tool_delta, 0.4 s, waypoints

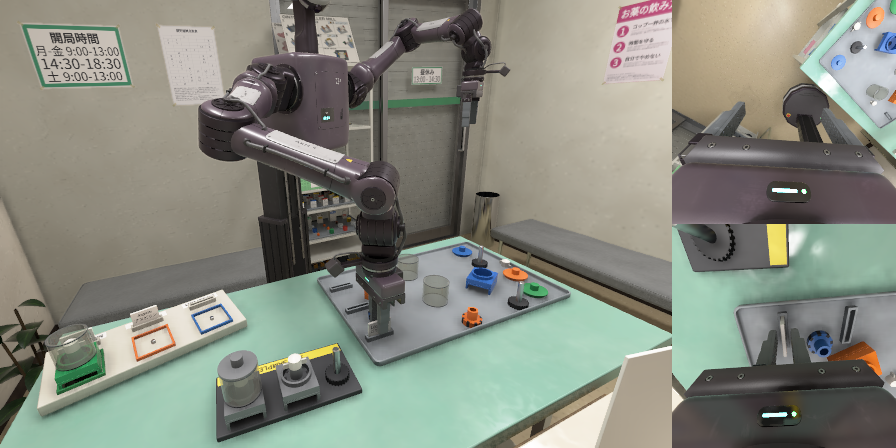R 66 415 535, 0 100 0, -38 0 93, 19. L 433 76 1105, 0 100 0, -53 0 -85, 110. Base. Camera 452, -2 35 94, 100 5 0

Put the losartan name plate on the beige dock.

R500500500500500500481 L500500500 B500500500
